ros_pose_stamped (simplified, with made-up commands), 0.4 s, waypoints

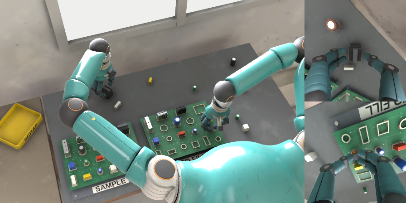R 341 -29 52, 3 3 -100, 14 99 3, 7, tips 0 -13 144, 12 12 145, -12 12 146. L 602 343 51, 0 0 -100, 70 -72 0, 42, tips 0 30 145, 12 -29 147, -12 -29 146. Base. Camera -328 350 1289, 55 -12 -83, -20 -98 1
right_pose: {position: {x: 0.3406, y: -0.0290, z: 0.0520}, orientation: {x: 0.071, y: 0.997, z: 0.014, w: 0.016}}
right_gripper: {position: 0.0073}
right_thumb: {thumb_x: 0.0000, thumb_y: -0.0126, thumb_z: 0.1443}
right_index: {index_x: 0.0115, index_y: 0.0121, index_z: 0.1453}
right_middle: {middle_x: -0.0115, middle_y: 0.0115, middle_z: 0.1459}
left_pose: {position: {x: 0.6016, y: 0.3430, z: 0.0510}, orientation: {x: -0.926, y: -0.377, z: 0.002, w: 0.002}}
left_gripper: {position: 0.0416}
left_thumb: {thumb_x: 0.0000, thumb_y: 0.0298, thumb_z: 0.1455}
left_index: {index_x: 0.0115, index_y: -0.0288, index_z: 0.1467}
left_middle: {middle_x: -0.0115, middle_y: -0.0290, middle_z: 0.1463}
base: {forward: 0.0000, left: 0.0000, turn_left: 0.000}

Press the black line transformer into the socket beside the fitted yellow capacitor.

right_pose: {position: {x: 0.3410, y: -0.0291, z: 0.0470}, orientation: {x: 0.072, y: 0.997, z: 0.015, w: 0.017}}
right_gripper: {position: 0.0110}
right_thumb: {thumb_x: 0.0000, thumb_y: -0.0147, thumb_z: 0.1444}
right_index: {index_x: 0.0115, index_y: 0.0142, index_z: 0.1458}
right_middle: {middle_x: -0.0115, middle_y: 0.0143, middle_z: 0.1458}
left_pose: {position: {x: 0.6018, y: 0.3422, z: 0.0402}, orientation: {x: -0.926, y: -0.377, z: 0.002, w: 0.001}}
left_gripper: {position: 0.0276}
left_thumb: {thumb_x: 0.0000, thumb_y: 0.0220, thumb_z: 0.1455}
left_index: {index_x: 0.0115, index_y: -0.0211, index_z: 0.1466}
left_middle: {middle_x: -0.0115, middle_y: -0.0227, middle_z: 0.1463}
